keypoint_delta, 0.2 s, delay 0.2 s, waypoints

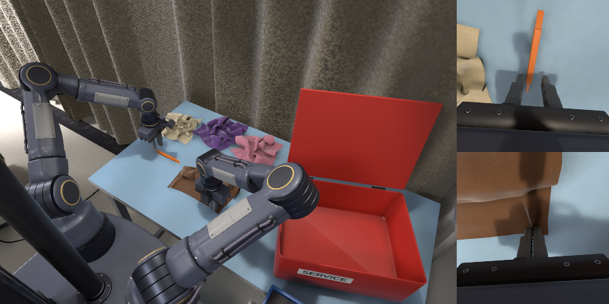R -51 852 565, 0 100 0, 83 0 -55, 2. L -285 822 831, 0 100 0, -45 0 -90, 28. Base. Camera 868, 0 72 70, 100 0 0

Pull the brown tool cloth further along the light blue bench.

R500500499505500498497500503 L510500470513500496487500504 B500500500
